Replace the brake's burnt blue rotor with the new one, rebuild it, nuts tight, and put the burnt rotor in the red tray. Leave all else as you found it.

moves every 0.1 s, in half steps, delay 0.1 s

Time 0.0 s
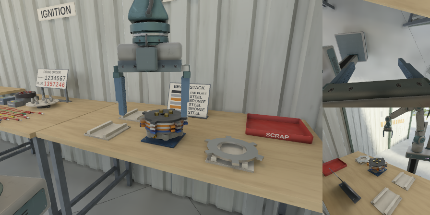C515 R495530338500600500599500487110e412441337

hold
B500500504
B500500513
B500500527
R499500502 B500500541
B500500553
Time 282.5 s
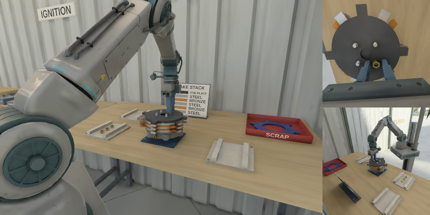C515 R509564454500600500516500599030e494475373

R500500500500398500500
R500500500500420500470
R500498500500454500500
R500498500500484500500
hold
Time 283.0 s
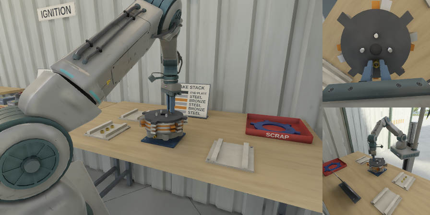C515 R509564454500600500457500590016e498477371

R500500500500508500500
R500500500500550500500
R500500500500596500500
R500500500500616500500
R500500500500620500500
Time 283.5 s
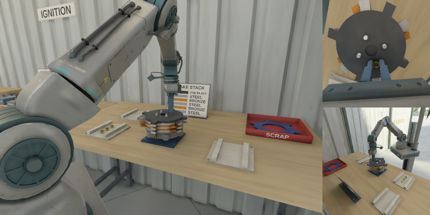C515 R509564454500600500514500599016e494475373

R500500500500620500500
R500500500500620500500
R500500500500622500500
R500500500499622502500
R500500500501620503500
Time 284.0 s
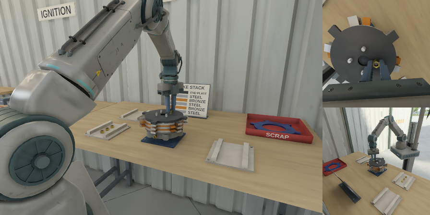C515 R509564454500600500595500530016e485472376

R500500500500620500500
R500500500500620500500
R500500500500622500500
R500500500500622500500
R500500500500620500500
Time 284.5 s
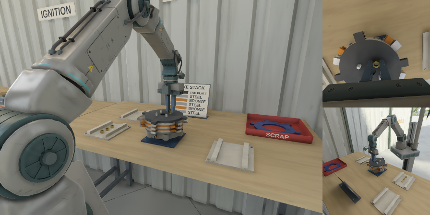C515 R509564454500600500568500427016e477471379

R500500500502620501500
R500500500502620501500
R500500500499620502500
R500500500499622502500
R500500500500622500500
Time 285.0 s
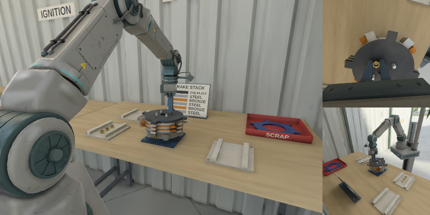C515 R509564454500600500464500407016e470472383

R500500500500620500500
R500500500500620500500
R500500500500612500500
R500500500500572500500
hold
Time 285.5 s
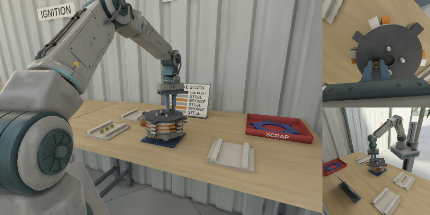C515 R510564454500600500402500478016e463474386

hold
R500500500500500500500
hold
R500500500500492500514
R500500500500450500500
R501500498500404500500
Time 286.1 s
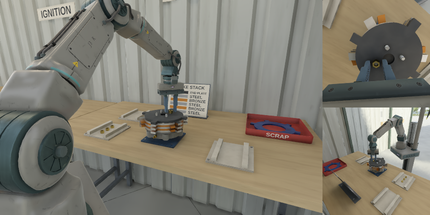C515 R509564454500600500406500465030e464473385

R501500498500384500500
R501500498500380500500
R500498500500380500500
R500498500500380500500
R500500500500378500500
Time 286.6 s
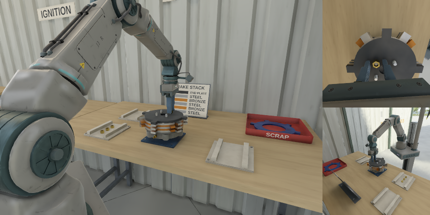C515 R509564454500600500489500401030e472472382

R500500500500378500500
R500500500500380500500
R500500500500380500500
R500500500500380500500
R500500500500380500500
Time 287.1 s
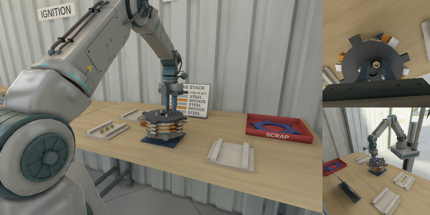C515 R509564454500600500579500438030e478472379

R501500498500378500500
R501500498500378500500
R498500499500380500500
R498500499500380500500
R500498500500380500500
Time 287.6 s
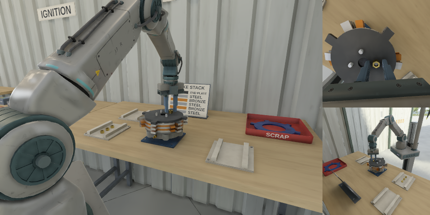C515 R509564454500600500584500554030e488473375

R502498501501380498500
R500500500501380498500
R498502499500378500500
R501500498500378500500
R503498499500382500500
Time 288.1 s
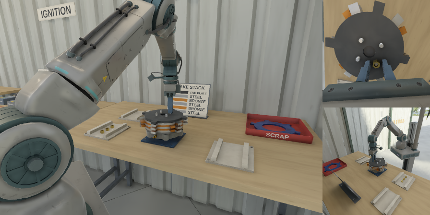C515 R509564454500600500487500599030e496476372

R500500500500398500500
R500500500500420500470
R500500500500454500500
R498500499500484500500
hold
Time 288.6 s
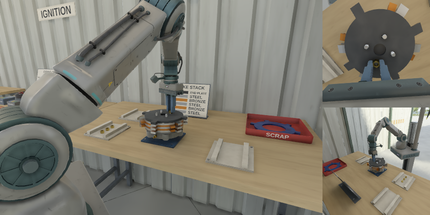C515 R509564454500600500433500574016e500478371

R500500500500508500500
R500500500500550500500
R498500499500596500500
R498500499500616500500
R498500499500620500500
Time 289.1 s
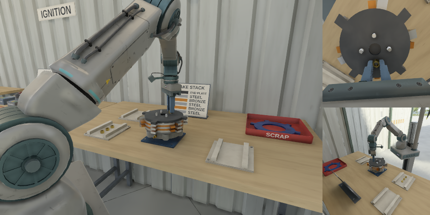C515 R509564454500600500485500599016e495476372

R498500499500622500500
R498500499502622501500
R500500500502620501500
R500500500499620502500
R500500500499620502500
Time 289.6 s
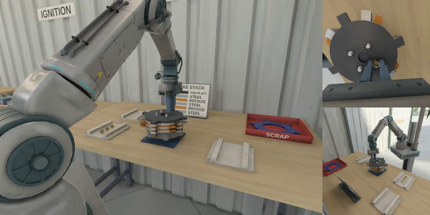C515 R509564454500600500583500556016e487473375

R500500500500622500500
R500500500500622500500
R500500500502620501500
R500500500502620501500
R500500500499620502500
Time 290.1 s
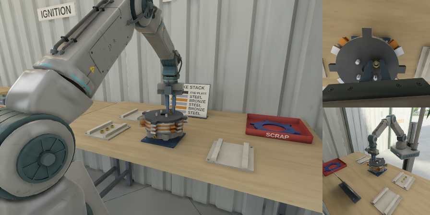C515 R509564454500600500586500449016e479471378

R500500500499620502500
R500500500500622500500
R500500500500622500500
R500500500500620500500
R500500500500620500500
